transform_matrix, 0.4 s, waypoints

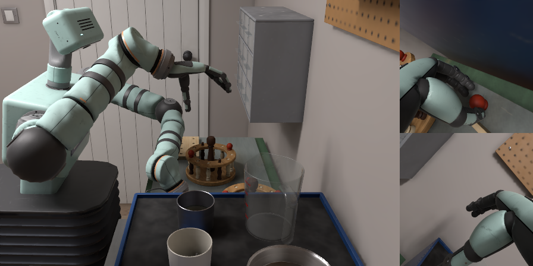R 496 -236 444, 42 8 -90, 88 17 43, 81, tips 13 -10 103, 18 89 104, 3 90 105. L 463 -201 40, 0 0 -100, -92 38 0, 27, tips 13 -20 105, 20 -60 105, 5 -59 105. Base. Camera 484 -1071 710, -1 92 -39, 100 1 0
right matrix: -0.191 0.885 0.425 0.496 0.982 0.171 0.084 -0.236 0.001 0.433 -0.901 0.444; gripper: 0.081; thumb: 0.013 -0.010 0.103; index: 0.018 0.089 0.104; middle: 0.003 0.090 0.105
left matrix: -0.381 -0.925 -0.001 0.463 -0.925 0.381 0.001 -0.201 0.000 0.001 -1.000 0.040; gripper: 0.027; thumb: 0.013 -0.020 0.105; index: 0.020 -0.060 0.105; middle: 0.005 -0.059 0.105
base: 0.000 0.000 0.000

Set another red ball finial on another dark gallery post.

left matrix: -0.373 -0.928 0.000 0.463 -0.928 0.373 0.002 -0.201 -0.002 0.001 -1.000 0.030; gripper: 0.013; thumb: 0.013 -0.027 0.105; index: 0.020 -0.052 0.105; middle: 0.005 -0.051 0.105
base: 0.001 0.000 0.000
